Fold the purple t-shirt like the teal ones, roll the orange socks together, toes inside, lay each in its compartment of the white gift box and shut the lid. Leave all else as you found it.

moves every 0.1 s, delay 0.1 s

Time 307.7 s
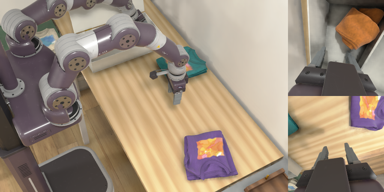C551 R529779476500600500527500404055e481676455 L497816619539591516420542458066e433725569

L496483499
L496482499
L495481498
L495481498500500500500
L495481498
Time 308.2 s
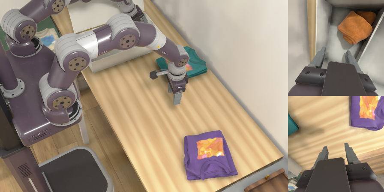C551 R529779476500600500527500404055e481676455 L496808618539591516420542458066e433715569

L496482498
L496483496
L497483494
L497482491
L497482488
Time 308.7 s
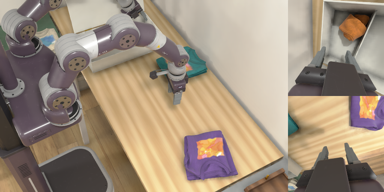C551 R529779476500600500527500404055e481676455 L494798617539590516420542458066e432703568

L498482486
L499481486
L499482485
L499483485
L499485486
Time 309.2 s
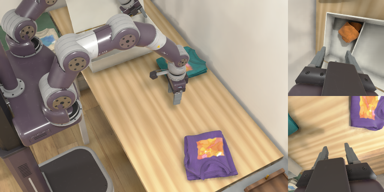C551 R529779476500600500527500404055e481676455 L493790610539590516420542458066e431694564

L499488488
L499492491
L500494494
hold
hold
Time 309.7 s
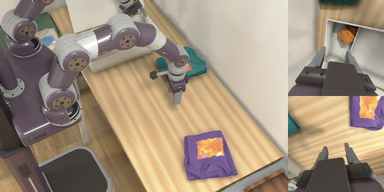C551 R529779476500600500527500404055e481676455 L493785605539591516420542458066e431688561

L499498499
hold
L499499499
L500500500499500499500
L502501500498500499497
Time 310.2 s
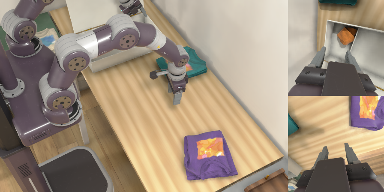C551 R529779476500600500527500404055e481676455 L493784605539591516420542458066e431687561

L504503501497500498500
L505505501496500498500
L507507501494500497500
L509508501493500496496
L510509502493500495500
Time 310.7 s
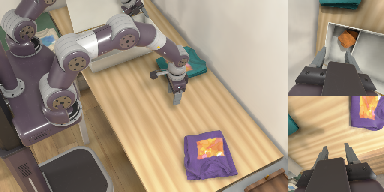C551 R529779476500600500527500404055e481676455 L497788606543590507421541454059e432694564

L511509503492500495500
L511510502491500495500
L512510502491500495495
L512510503492499495500
L511509503492499495500
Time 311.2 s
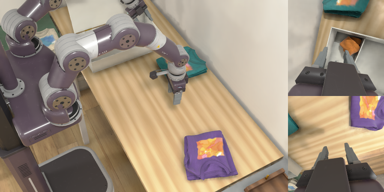C551 R529779476500600500527500404055e481676455 L503793607549587495424540448054e432705568

L511509503492500495500
L510508502492500495496
L508507502494500496500
L506505501495499497500
L504504500496499497500
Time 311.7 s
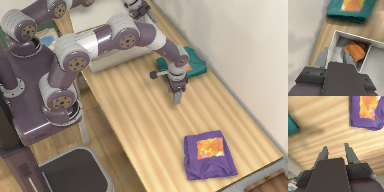C551 R529779476500600500527500404055e481676455 L509798609555581483427537442050e432727572

L502502499e497533499
Le498522498
hold
hold
hold
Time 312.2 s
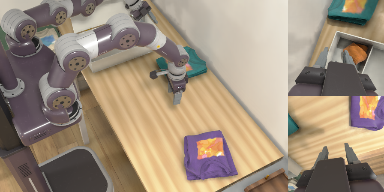C551 R529779476500600500527500404055e481675455 L510799609557580481428537441050e431736571

hold
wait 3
L499497497e504486502
L498496495501500500500
L498494492503500501500
L498492490504500502500
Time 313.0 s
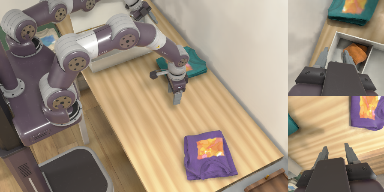C551 R529779476500600500527500404055e481676455 L510799608557580482428538442050e432730572

L498491489505500503500
L498490488505501503500
L499491487506501503500
L500492488506500503500
L501493488506500503500
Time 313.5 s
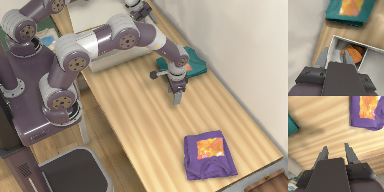C551 R529779476500600500527500404055e481676455 L510795603553584490426540446050e434713568

L501494489505500503500
L502495490505500503500
L502497490505500503500
L502497489506500503500
L502497489506500503500
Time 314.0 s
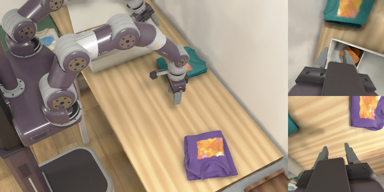C551 R529779476500600500527500404055e481676455 L511793597549587498425542449050e437705563

L502498489506500503500
L502498490505500502500
L502498491505500502500
L502498492505500502500
L502498494
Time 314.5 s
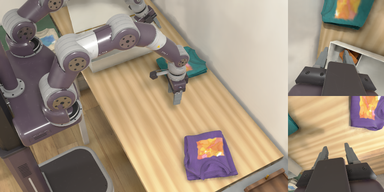C551 R529779476500600500527500404055e481676455 L513792592545589508423544454050e440700557

L500499496502500501500
hold
L499499499
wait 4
L499499500
hold
hold
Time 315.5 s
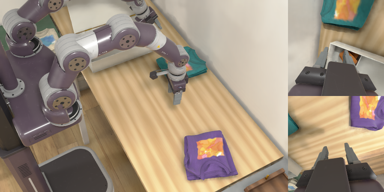C551 R529779476500600500527500404055e481676455 L514792591544589510422544455050e441699555

hold
L496500502500500500497
L493500504501500501500
L488500507502500501494
L485500510502500502487
L482501513502500502500
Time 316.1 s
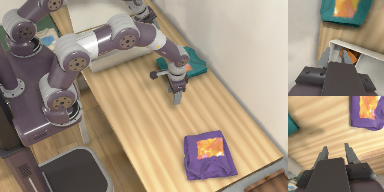C551 R529779476500600500527500404055e481676455 L511792593543589511422544456041e440698556

L480502514503500502492
L479503515503500502500
L480502515502500502496
L483502515502500501500
L486503514501500501497
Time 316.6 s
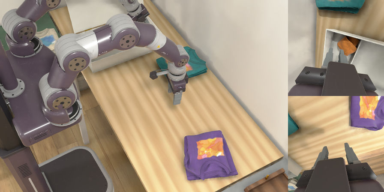C551 R529779476500600500527500404055e481676455 L502794601540590515420543457022e436697560

L489505513
L492506512
L493507512
L492509512501500500496
L492511511
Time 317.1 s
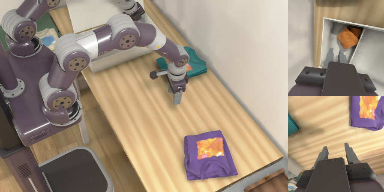C551 R529779476500600500527500404055e481676455 L497797608539591515420542458019e434700564

L493512510
L494513510
L495513508
L496512506
L497511503
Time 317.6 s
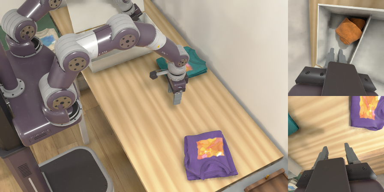C551 R529779476500600500527500404055e481676455 L494804614539591516420542458015e432707568

L498512501
L499512501
L499512500
L499512500
L500512500
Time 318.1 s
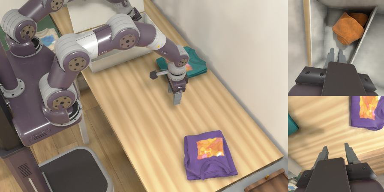C551 R529779476500600500527500404055e481676455 L493811615539591516420542458015e433714569

L500513499
L500511499
L500509499
L500506500
L500504500
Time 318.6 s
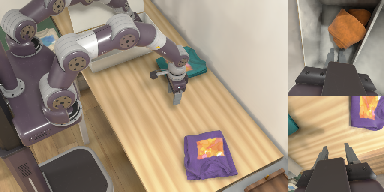C551 R529779476500600500527500404055e481676455 L493818615539591516420542458015e433720569

L500502499
L500500498
L501499496
L501499494
L502499493
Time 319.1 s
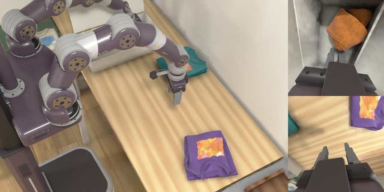C551 R529779476500600500527500404055e481676455 L494819615539591516420542458015e433722569

L502499493
L501499494
L501499494
L501499494
L502499495
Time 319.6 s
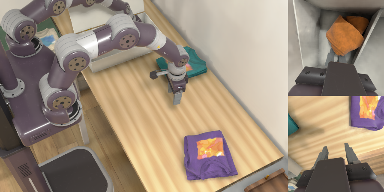C551 R529779476500600500527500404055e481676455 L495819612539591516420542458015e434721567

L501499495
L501499495
L501499495
L501499495
L501499495
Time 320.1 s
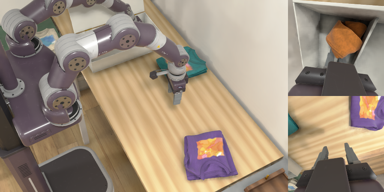C551 R529779476500600500527500404055e481676455 L496820610539591516420542458015e435720566

L501499495
L501499495
L501498496500500500497
L501498497
L500499497
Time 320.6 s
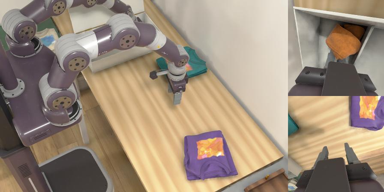C551 R529779476500600500527500404055e481676455 L497820608539591516420542458012e436720565

hold
L499499498
hold
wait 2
L499499501
L498498503
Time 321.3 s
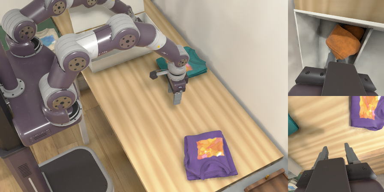C551 R529779476500600500527500404055e481676455 L498820607539591516420542458012e437719565

L497498505
L496497506
L496497506
L497496506500500500503
L497494504
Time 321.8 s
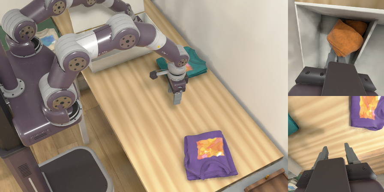C551 R529779476500600500527500404055e481676455 L497819610539591516420542458014e436720566

L497491502
L496487501
L495484500500500500506
L495482500
L495481499500500500504
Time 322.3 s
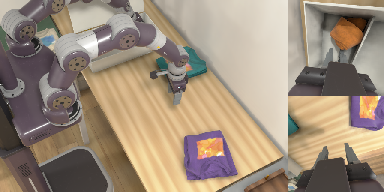C551 R529779476500600500527500404055e481676455 L495813611539591516420542458021e435715567

L496481499
L497482499500500500505
L499482498
L500482496499500500506
L502481494
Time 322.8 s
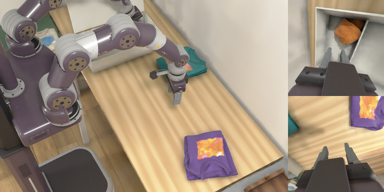C551 R529779476500600500527500404055e481676455 L494804611539590516420543458036e433706566

L503480493498500499507
L503480491
L504480490498500499506
L504481489498500499500
L504482489497500499504
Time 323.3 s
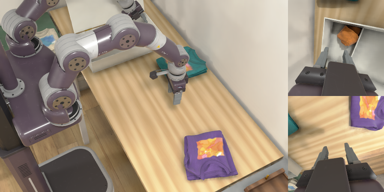C551 R529779476500600500527500404055e481676455 L496794607541590514421542456049e433697564

L503485490
L503487492498500499500
L502490494
L501493496
hold
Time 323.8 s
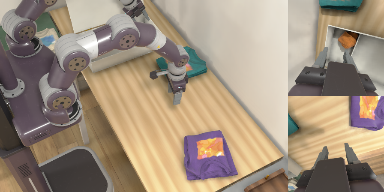C551 R529779476500600500527500404055e481676455 L498787603542590511421542455053e433692562

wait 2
L500498499
L502497499500499498500
L506495498499498496500
L511492497499496494500
L515489497499493492500
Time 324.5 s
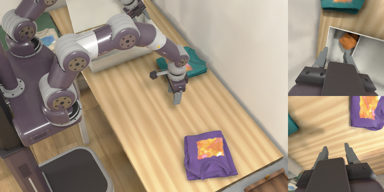C551 R529779476500600500527500404055e481676455 L500786602545589511424544453053e433691561

L518486497499490490500
L519484497499488489500
Re501502501 L519482499499486489500e504493493
L516482501499483489500e505492492
L512482503498480489500
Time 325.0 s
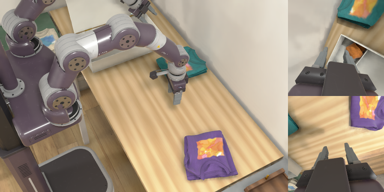C551 R529779476500600500527500404055e481676455 L509779601556581519442554440053e434689558

L506485504497478491500
L500486503497476493500
L492492500495474496500
L485496495493473499500e506489489
L479503490491473502500e504490488
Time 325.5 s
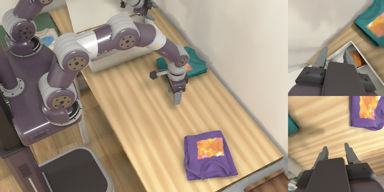C551 R529779476500600500527500404055e481676455 L511772603554575539484555418053e436683551

L472507481488473506500e502491486
Re504499501 L469510472485475507500e502496492
L469513464483478508500
L471512457482480509500
L473511452480482509500
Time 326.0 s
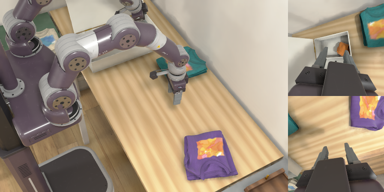C551 R529779476500600500527500404055e481675455 L498776592530587539516536408053e436679545

L477508448479484508500
L481505448480487507500
L485502449480489506500
L489500453481491505500
L492498459483493503500
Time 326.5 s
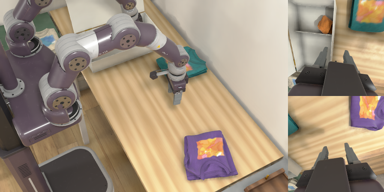C551 R529779476500600500527500404055e481675455 L487780563509599508541504409053e437674539

L494497466486495502500
L496497475490497502500
L498497485493498501500
L499498493
hold
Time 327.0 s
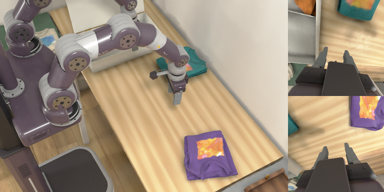C551 R529779476500600500527500404055e481675455 L485779550506599490547489413053e436673537

hold
hold
hold
B500499499
B503493493
B509482483
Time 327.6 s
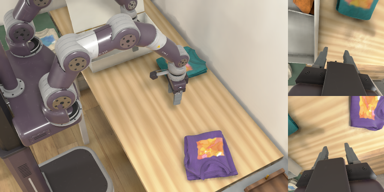C551 R529779475500600500526500404055e481675455 L485779549506599489547488413053e437673537

B514470471
B518459461
B522450452
B525444446
B525441443
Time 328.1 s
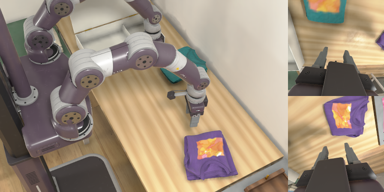C551 R547780444500600500513500401055e495676434 L514779523504599488535488407053e460673521

B525442444
B524444446
B522448450
B519457458
B515468468
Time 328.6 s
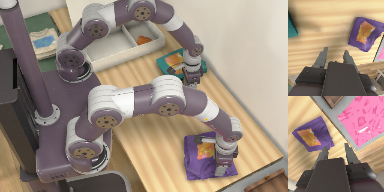C551 R566780389500600500492500400055e513675387 L549779474502599488515488402053e499672480

B510479480
B504490491
hold
hold
hold
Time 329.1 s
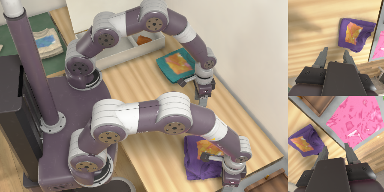C551 R567779381500600500489500401055e515675379 L554779465501599488511488401053e505672472

hold
hold
hold
hold
L498499501
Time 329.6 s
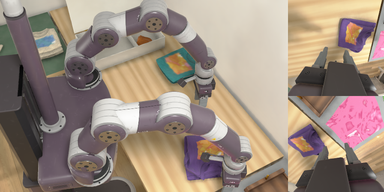C551 R568779380500600500489500401055e516675379 L554779465501599488511488401053e505673472

hold
hold
R499500502 L500500500
R499501504 L500501499
R499503507500499500500 L500503499
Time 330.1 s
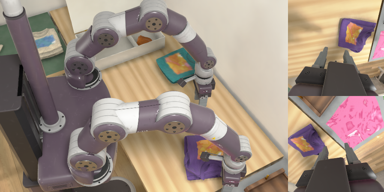C551 R567780381500600500489500401055e516676380 L554779465501599488511488401053e505673472

R499504511501498500500 L500504499
R499506514501498500500 L500506498
R499508516501498499497 L501508498
R499509517501498499497 L501510497
R498510519501497500500 L502511497
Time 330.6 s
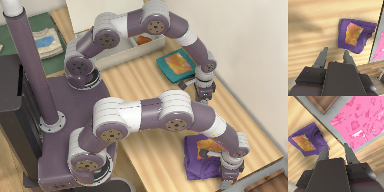C551 R567784389501600501492501400052e517678383 L555784464501599488511488401053e507676472

R498510519501497500500 L502512497
R499511519502497500500 L502512496
R499511518502497500500 L502513496
R499511518501497500500 L503514496501500500500
R499511516501497500500 L503514495
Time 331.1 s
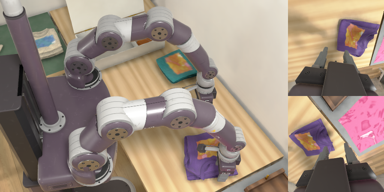C551 R567789398500600503498503400052e519682387 L557790462501599488511488401053e510681471

R499510514501498499500 L503514495500500499497
R499511512502498499500 L503515495500500499500
R499511511502498500497 L503515496
R498513510501497500500 L503514496
R499514510501497500500 L503514496
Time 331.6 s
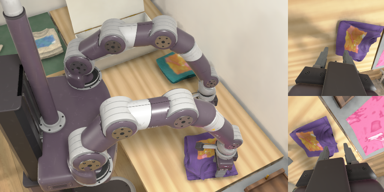C551 R567796405500600505502505400049e521687391 L559799460501599489511489401050e513688469

R499515510501497500500 L503513496
R499515511501497499500 L502513496
R499515510502497499500 L502512496
R498515509502497500500 L502511496501500500497
R499514508 L501510497
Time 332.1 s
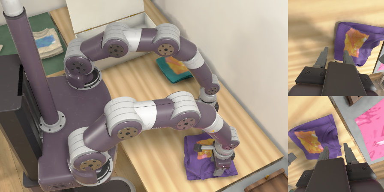C551 R567805410499600507507507401049e523694394 L561806457501599489511489401049e516695467

R499513507501498500500 L501509497
R499511506 L501507498
R499508506501498499500 L501506498
R499506504 L500503499
R499503502 L500501499
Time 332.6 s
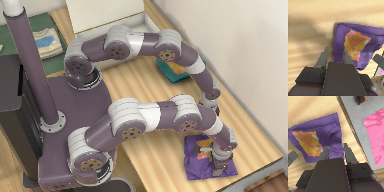C551 R567811413499600509511509401049e525700396 L562810456501599490511490401047e517700466

R499501501
L499500500
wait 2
R499500500 L499500500
R499501500 L499502499
R499504500 L499504499
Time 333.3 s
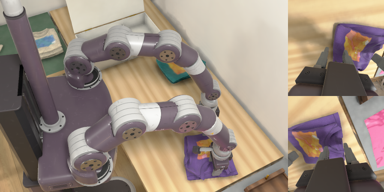C551 R567812414499600509511509401049e525701397 L562811456501599490511490401047e517700466

R499505500 L499505499
R499507500 L499507499
R499508500 L499508499
R499508500 L499509499
R500508500 L499509499
